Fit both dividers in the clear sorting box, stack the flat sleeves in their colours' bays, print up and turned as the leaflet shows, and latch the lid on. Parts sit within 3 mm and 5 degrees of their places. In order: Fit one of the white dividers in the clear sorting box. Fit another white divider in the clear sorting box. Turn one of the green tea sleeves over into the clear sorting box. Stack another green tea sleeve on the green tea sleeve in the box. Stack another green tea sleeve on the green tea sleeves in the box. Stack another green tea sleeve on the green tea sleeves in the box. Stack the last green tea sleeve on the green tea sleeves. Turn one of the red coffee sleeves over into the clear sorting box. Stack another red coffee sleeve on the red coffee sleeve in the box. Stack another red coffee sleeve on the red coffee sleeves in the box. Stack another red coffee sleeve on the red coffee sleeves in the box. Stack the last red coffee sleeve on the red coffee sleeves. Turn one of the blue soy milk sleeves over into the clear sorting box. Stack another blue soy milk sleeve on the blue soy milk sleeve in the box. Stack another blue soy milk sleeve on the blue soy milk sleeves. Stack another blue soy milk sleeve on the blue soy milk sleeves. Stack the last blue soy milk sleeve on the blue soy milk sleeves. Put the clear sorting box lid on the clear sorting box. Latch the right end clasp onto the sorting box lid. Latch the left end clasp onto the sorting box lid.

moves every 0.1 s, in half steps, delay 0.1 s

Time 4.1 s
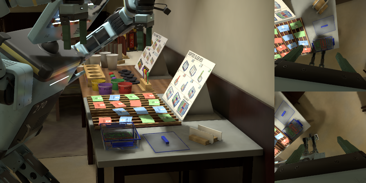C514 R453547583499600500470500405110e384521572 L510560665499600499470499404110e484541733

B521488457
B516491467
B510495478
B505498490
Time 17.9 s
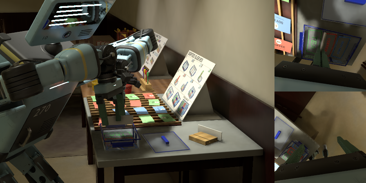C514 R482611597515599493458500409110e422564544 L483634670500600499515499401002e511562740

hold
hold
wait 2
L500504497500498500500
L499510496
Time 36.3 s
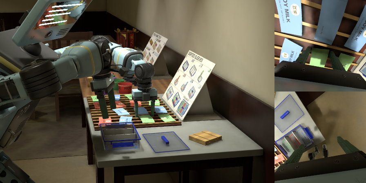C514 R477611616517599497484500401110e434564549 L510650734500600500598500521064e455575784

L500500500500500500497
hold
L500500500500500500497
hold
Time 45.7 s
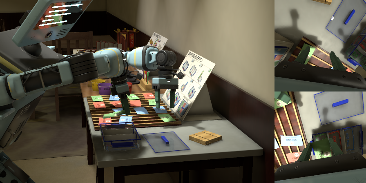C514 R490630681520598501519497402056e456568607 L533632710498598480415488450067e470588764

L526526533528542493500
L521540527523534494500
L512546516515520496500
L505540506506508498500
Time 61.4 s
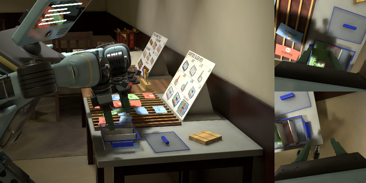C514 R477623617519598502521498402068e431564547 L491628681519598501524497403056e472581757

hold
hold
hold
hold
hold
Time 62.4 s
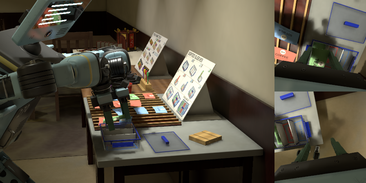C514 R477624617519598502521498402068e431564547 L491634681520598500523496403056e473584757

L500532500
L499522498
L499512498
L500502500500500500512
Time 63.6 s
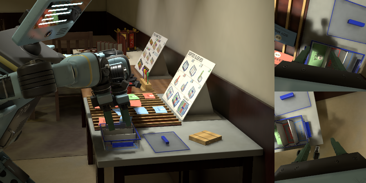C514 R477624617519598502521498402068e431564547 L491640681520598500523496403068e473588757

L497458510500496500500
L487462544498486501500
L473480585497474502500e465488574
L466492614495466504500e444494603
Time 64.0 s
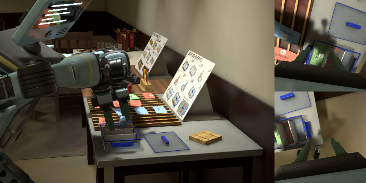C514 R477624617519598502521498402068e431564547 L490634684520598501527496404068e471585760

L462498622497462505500e431500609
L462500625497460505500
L461502624497460505500
L460502626497460505500
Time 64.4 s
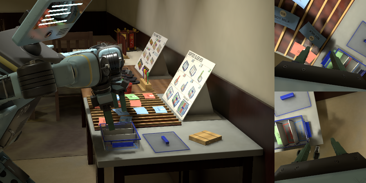C514 R477623617519598502522498402068e431564547 L482633710517599503552493415068e457585783

L460502626497462505500
L460502626498462504500
L460502626498460504500
L461502624497460505500
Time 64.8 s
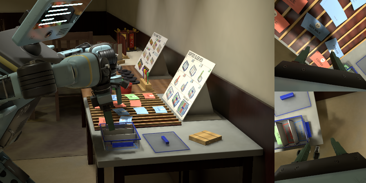C514 R477624617519598502522498402068e431564547 L474633737513599504575493434068e431587803

L461502624497462505500
Re500500500 L462500625497460505500e369510522
L462502625497460505500e382514510
L463502624497462502500
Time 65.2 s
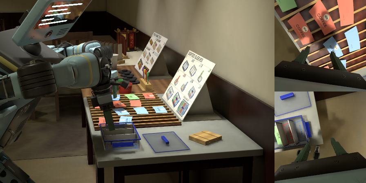C514 R477624617519598502522498402068e431564547 L465634764508600504591494459068e402588811

L462502625498462504500
L462500625498460504500e418504491
L463502624498460504500e440506489
L463502624497460505500e448502490
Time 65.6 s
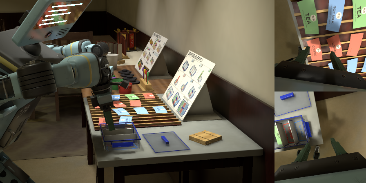C514 R477623617519598502521498402068e431564547 L456634791504600503599496487068e381590810

L464504621497462505500e465498492
L467518606498468504500e474502493
L474534582500474503500e481504495
L486540547501484502500e490504497
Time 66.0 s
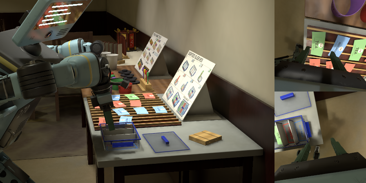C514 R477624617519598502522498402068e431565547 L448636817501600500599499515068e372590808

L497538518500494500500
L500526503
hold
hold
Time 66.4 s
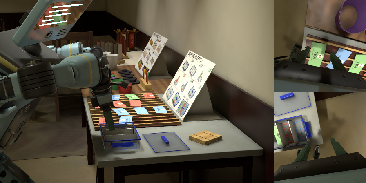C514 R477624617519598502521498402068e431564547 L446643823500600499598500522068e371591808

hold
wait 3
L503500500
hold
L502500499
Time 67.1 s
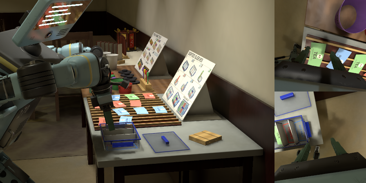C514 R477624617519598502521498402068e431564547 L447643823500600500598500522068e371590808

hold
hold
L491510505
L483522508500498500500
L487528506
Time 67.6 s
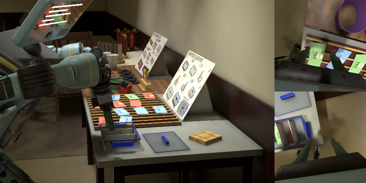C514 R477624617519598502521498402068e431564547 L446644823500600500598500522068e371590808

L494528502500500500497
L498522501500500500496
L500516500
L500508500
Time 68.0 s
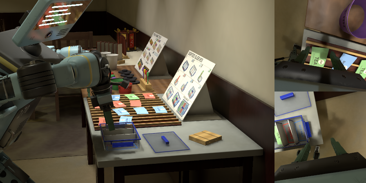C514 R477624617519598502521498402068e431564547 L444650824500600500597500522068e369591807

hold
L500500500500500500497
hold
L500500500500500500497
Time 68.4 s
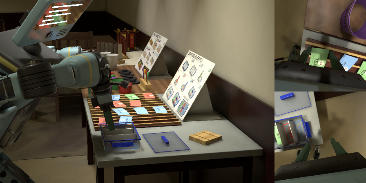C514 R477624617519598502521498402068e431564547 L444651824500600500597500523061e370591807

hold
L500500500500500500497
hold
L500496500
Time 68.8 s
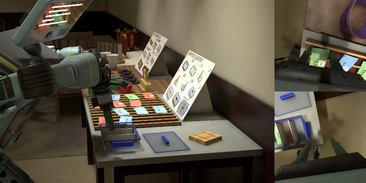C514 R477624617519598502521498402068e431564547 L444651824500600500597500523056e370591807

L499478498e500504500
L502454493500502500500e500502500
L510434471502508499500e500496500
L518428442502518499500e507494502
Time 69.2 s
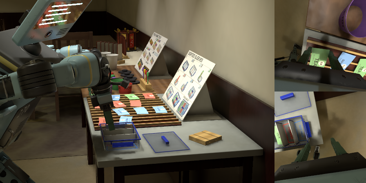C514 R477623617519598502521498402068e431564547 L444646824500600500598500522056e369591807

L529446411503528498500e515498506
L537472386503536498500e530496509
L541490375503540498500e546500512
L540496374503542498500e558498512
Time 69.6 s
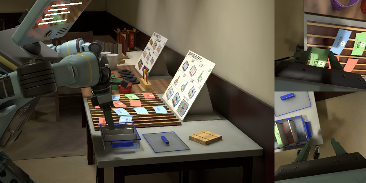C514 R477623617519598502521498402068e431564547 L450634806502600502600498503056e373590808

L540492374503542498500e572496514
L539494372503542498500e588496511
L540492374502540496500e602494506
L539494372502540496500
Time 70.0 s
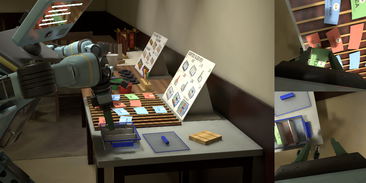C514 R477623617519598502521498402068e431564547 L459633778505600504596496472056e389589811

L540492374503540498500
L541492372503540498500
L541492372502542496500
L540492374502542496500
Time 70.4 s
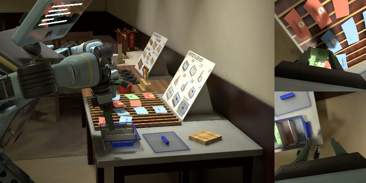C514 R477624617519598502521498402068e431564547 L468631751509599505583495445056e416587808

L540492374503540495500e636486430
L541492372505540496500e630486416
L541492372503540498500e619486402
L540494371502542496500e604490396
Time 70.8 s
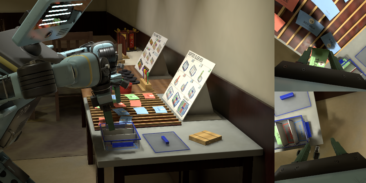C514 R477624617519598502521498402068e431564547 L477629723513599505562496422056e446585793

L540492371503542495500e592490391
L540492374503540495500e578490386
L537492383502538496500e560490396
L531498398500532497500e543490409
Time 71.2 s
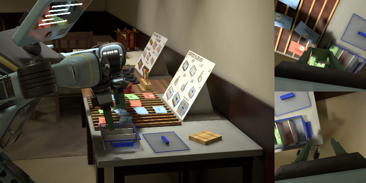C514 R477624617519598502521498402068e431564547 L485628696517599503536497407056e467582770

L522510434500522497500e525500439
L512522467500512497500
L504520489500504500500
hold
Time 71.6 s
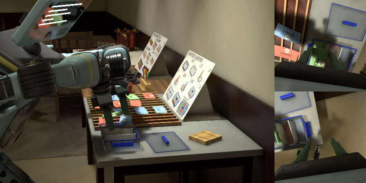C514 R477624617519598502521498402068e431564547 L490630680519598501519498402056e473582756

hold
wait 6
L498500501
hold
hold
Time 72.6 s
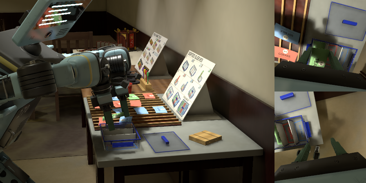C514 R477624617519598502521498402068e431564547 L490630680518598501519498402056e473583756

hold
L504514502499500498500
L505528503498498497500
L504536502
L502536499
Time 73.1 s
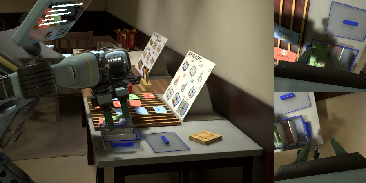C514 R477624617519598502521498402068e431564547 L491633681520598501520497402056e473585757

L500530500
L500522500
L500512500
L500504500500500500512
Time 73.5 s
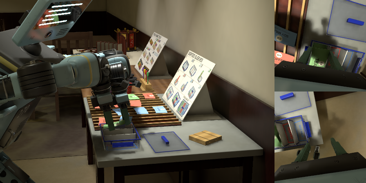C514 R477624617519598502521498402068e431564547 L491640681520598500520496402056e473588757

hold
hold
hold
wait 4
L500476503
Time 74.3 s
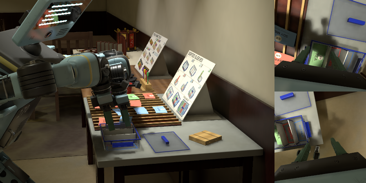C514 R477624617519598502521498402068e431564547 L491640681520598500520496402068e473588757

L500458510500496500500
L500462548498486501500e481476543
L500480590497474502500
L502492618497464502500
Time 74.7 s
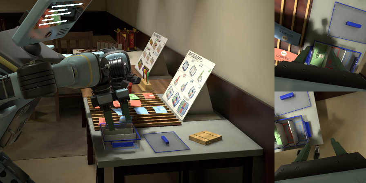C514 R477624617519598502521498402068e431564547 L491634685519598501524496403068e471585761

L501500630497460505500
L501500632497460505500
L501500632495460504500e417502592
L501502632495460504500e412502583
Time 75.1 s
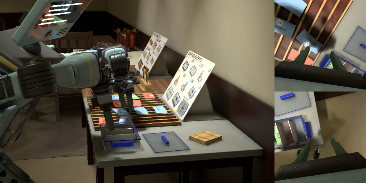C514 R477624617519598502521498402068e431564547 L491633712516599503550494414068e458586783

L501502632498458504500e411500574
L501502632498458504500
L502502631497460505500
L502502631495460504500
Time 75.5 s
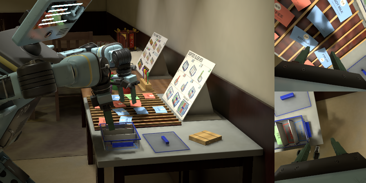C514 R477623617519598502522498402068e431564547 L491633741512599504574494433068e438587799

L502502631497460502500
L501502632498460504500
L501500630497460505500
L501502630497460505500
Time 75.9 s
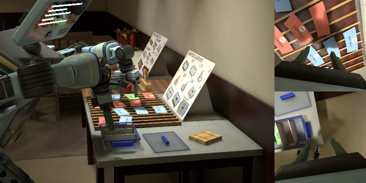C514 R477624617519598502521498402068e431564547 L491634769508600504591494459068e422588807

L502502631497460502500
L502502631497460502500
L501500630498460504500
L501500630498460504500
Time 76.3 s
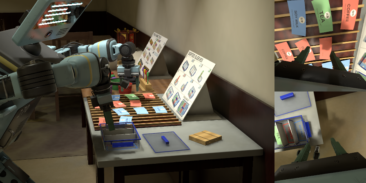C514 R477624617519598502521498402068e431564547 L491634798504600502599496488068e414588809

L501504627498460504500
L503518613497466502500
L504534589498474501500
L503542549501484502500
